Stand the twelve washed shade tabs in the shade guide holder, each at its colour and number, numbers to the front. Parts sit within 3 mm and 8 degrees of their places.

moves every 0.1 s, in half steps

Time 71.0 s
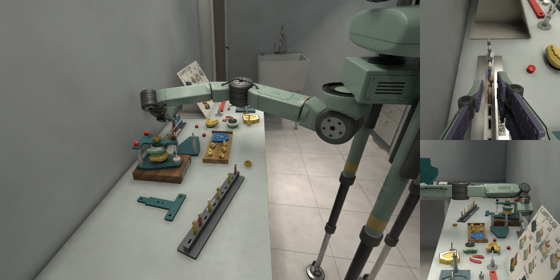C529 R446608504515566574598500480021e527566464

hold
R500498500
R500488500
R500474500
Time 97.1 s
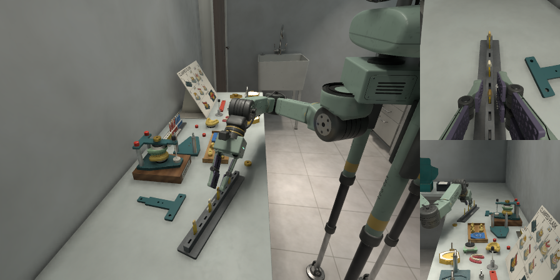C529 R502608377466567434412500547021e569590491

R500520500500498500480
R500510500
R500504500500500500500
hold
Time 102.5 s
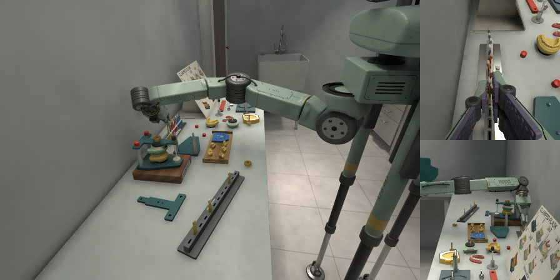C529 R443603488515567573598500480006e524560458

R500510500
R500510500
R500512500
R500512500
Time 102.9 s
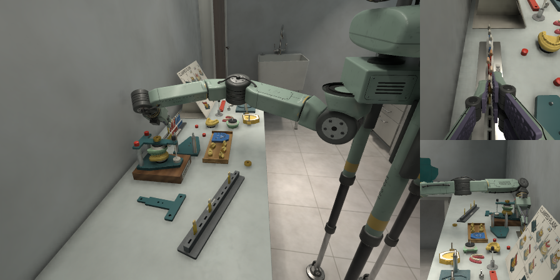C529 R443605488515567573598500480006e523561458

R500512500
R500510500
R500510500
R500510500
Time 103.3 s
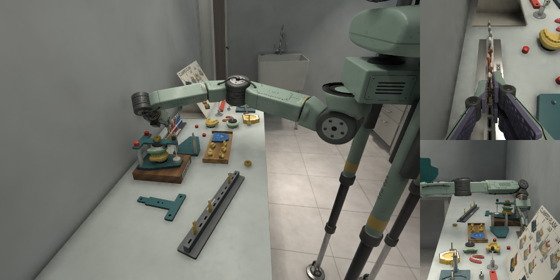C529 R443608488515567573598500480006e523562458

hold
hold
hold
R500500500500500500514
hold
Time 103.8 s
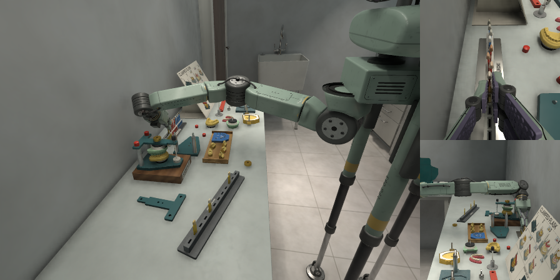C529 R443608488514567573598500480007e523563458

hold
hold
hold
hold
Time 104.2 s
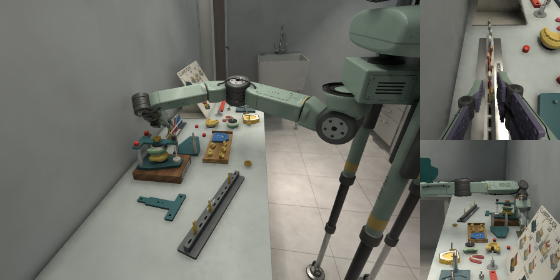C529 R443608488515567573598500480020e523563458

R500494500
R500482500
R500460498
R500432496500498500500
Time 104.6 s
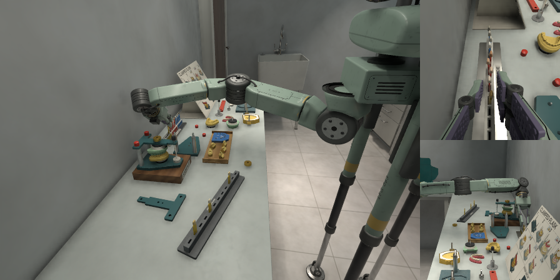C529 R443602488514567573598500480020e523561458

R503412488500492500500
R506400472500484500500
R511404455500474500500
R514418435500462500500
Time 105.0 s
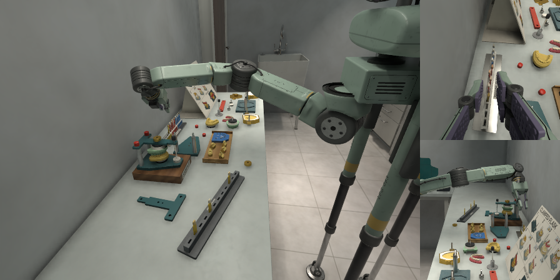C529 R445582480503567574600501496020e528549459

R517446415498450500500
R520472395498440498500
R527490381498432498500
R529498378498428498500
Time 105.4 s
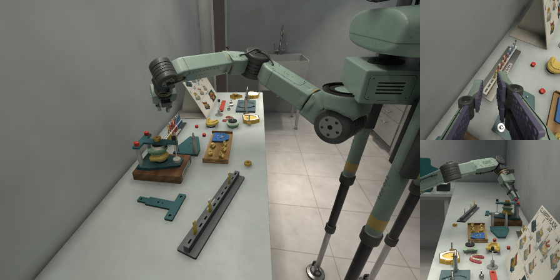C529 R450576458470567568591500540020e540540467

R532502374498426498500
R532502374498426498500
R532502374496426498500e534516534
R536504372496426498500e516552537
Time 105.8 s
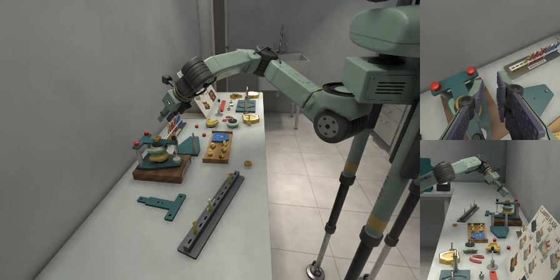C529 R457576431440568542557499582020e549540474

R536504372496424498500e506564532
R535502376498426498500e505550524
R538500372498424498500
R540500372498426498500
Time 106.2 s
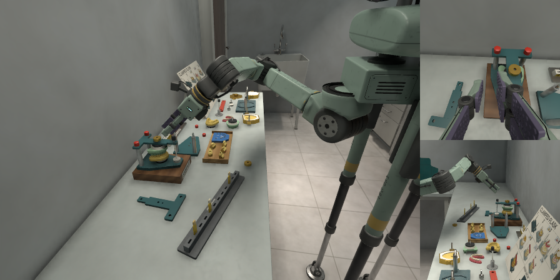C529 R465576404428569505506499600020e550550480

R542504370498424498500
R542506374498424498500
R544516370498424498500
R546532370498424498500
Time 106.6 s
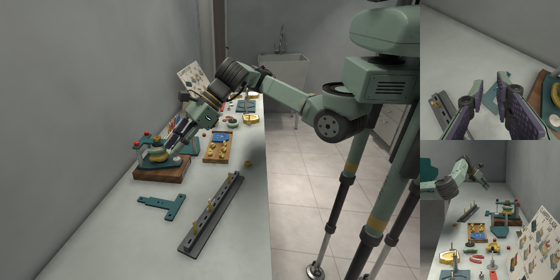C529 R473577381434570472460499592020e546558479

R546554374498426498500
R543574384498432498500
R538582398498440498500
R531578416500452500500
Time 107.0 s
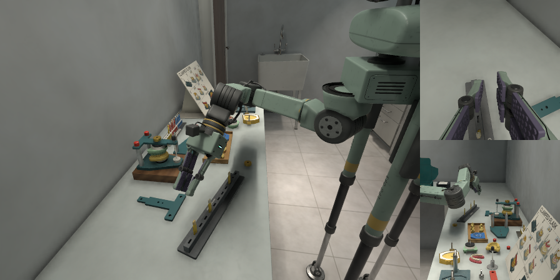C529 R482591356456571445421500562020e536571474

R524560441500466500500
R516542461498478498500
R509524479498488498500
hold
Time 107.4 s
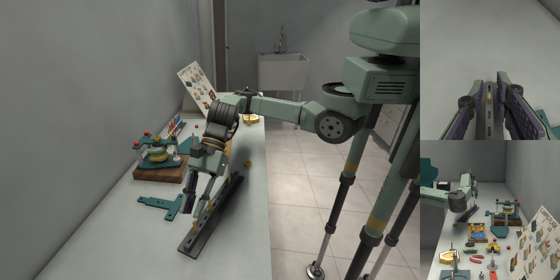C529 R486601347467571437412500547020e532578470

R500502498500498500500
hold
hold
R500512500
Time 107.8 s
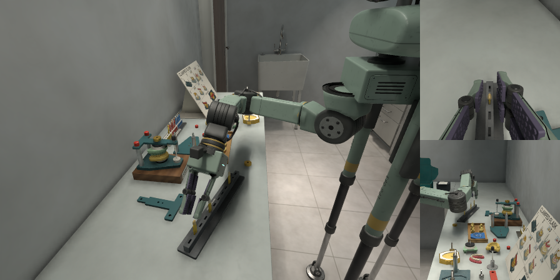C529 R486601347467571437411500546020e532579470

R502524500
R502534500
R500534500
R498528500
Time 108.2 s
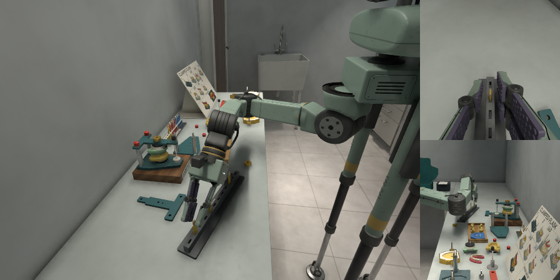C529 R486608347467571437411500546020e532582470

R498520502500500500480
R500510502
hold
hold
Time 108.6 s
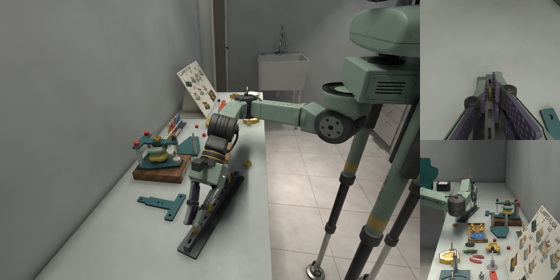C529 R486610347468571437411500546008e533584470

hold
hold
hold
hold
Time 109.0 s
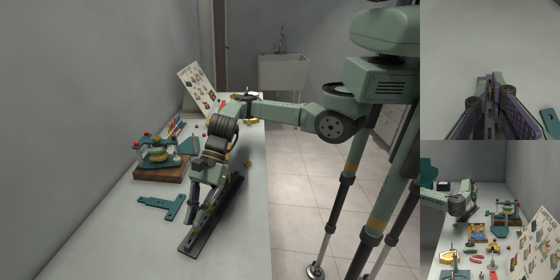C529 R486610347468571437411500546006e533584470

R500498500
R500490500
R500476500
R500452500
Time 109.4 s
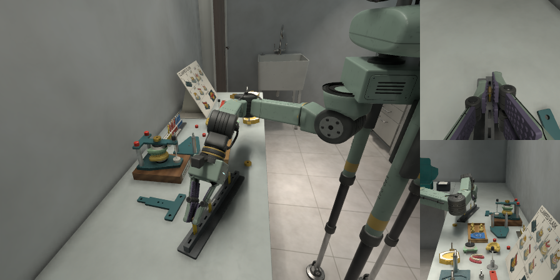C529 R486606347468571437411500546006e533582470

R500428500
R500404500500502500500
R500390504500504500500
R495384518500510500500
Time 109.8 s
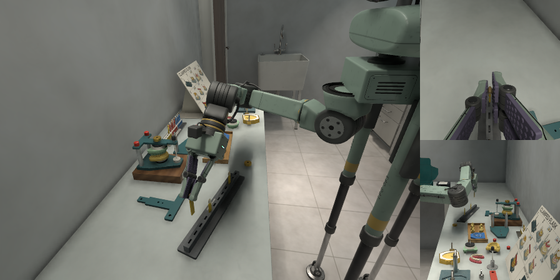C529 R486585348466571438412500548006e531571469

R490388533500518500500
R483412553500532500500
R478434569500544500500e537446522
R470458592500556500500
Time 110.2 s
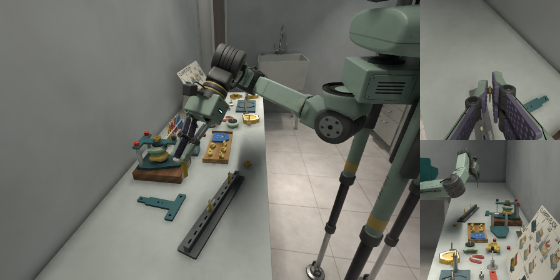C529 R482567360451571449428500569006e536557472

R468480608500564500500
R463492620500572500500
R461498620500574500500
R461502622502576500500
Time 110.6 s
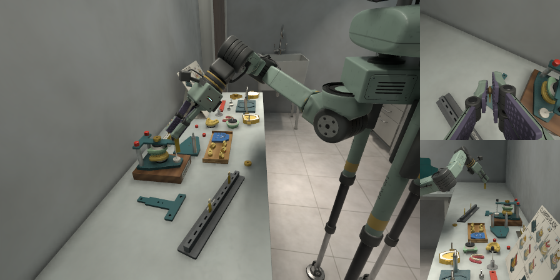C529 R474566386432571480473501596006e549548478

R460502626502578500500e530458502
R461500622502576500500e498488494
R459502622502574500500e491490489
R459502622502576500500
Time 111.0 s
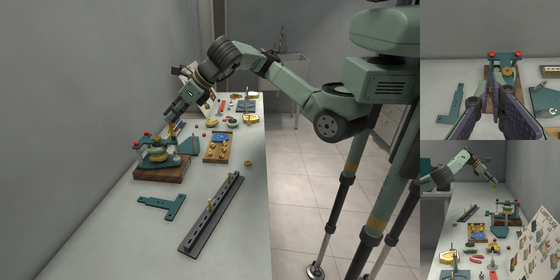C529 R466566412432571519527500596006e552543478

R458500626502578500500
R459500624500576500500
R459502622500574500500
R456502626502576500500
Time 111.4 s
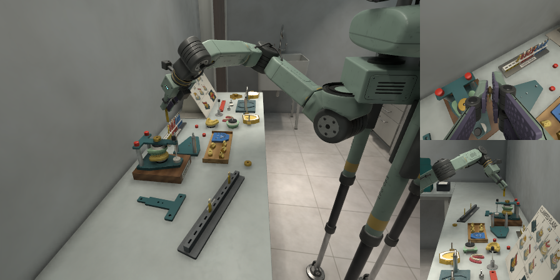C529 R457566439453571552574501567006e549536472

R456502626502576500500
R457506622502574500500
R459514622502574500500
R461528612502568500500
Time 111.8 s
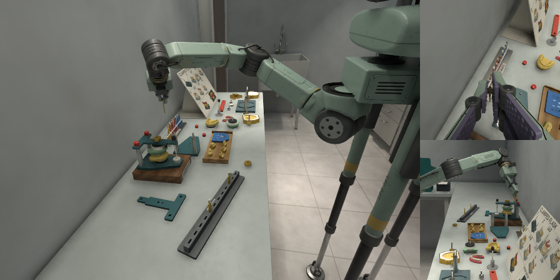C529 R449567462483571568597500524006e538536463

R464546602502560500500
R471568582502548500500
R476586565502538500500
R484598541502524500500
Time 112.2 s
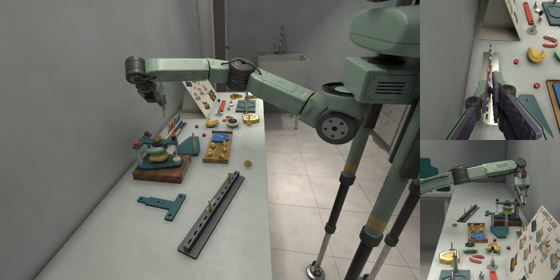C529 R443581481511571570599500484006e525547454

R489600523500512500500
R493588510500504500500
R498570502
R500548498
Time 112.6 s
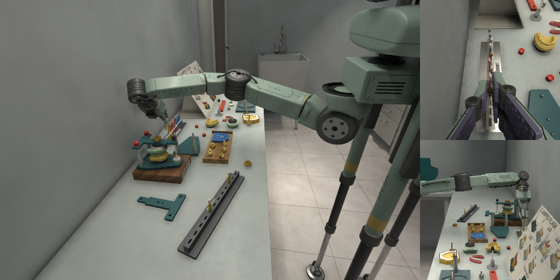C529 R442599484514571570598500480006e523556455

R500530500
R500514500
hold
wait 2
R500502500
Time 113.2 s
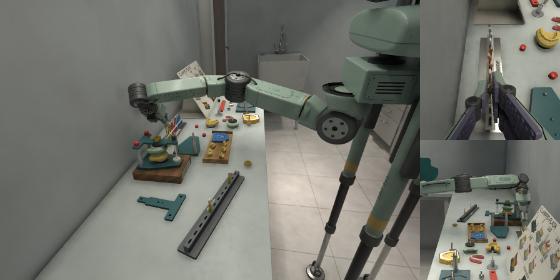C529 R442601484514571569598500480006e523558456

R500506498
R502510498
R502512500
R500512500
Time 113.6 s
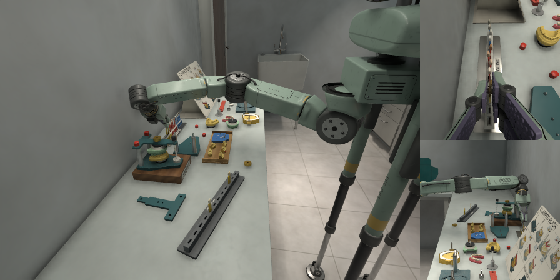C529 R442603483514571569598500480006e523559456

R500510500
R500510500
R500510500
R500512500
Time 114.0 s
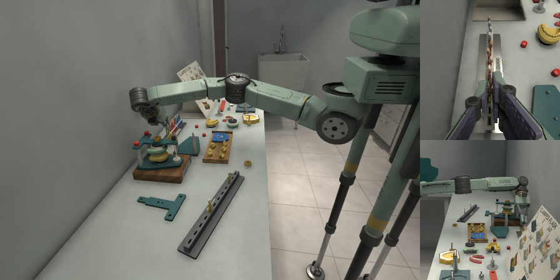C529 R442605483514571569598500480006e523560457

R500512500
R500512500
R500512500
R500510500
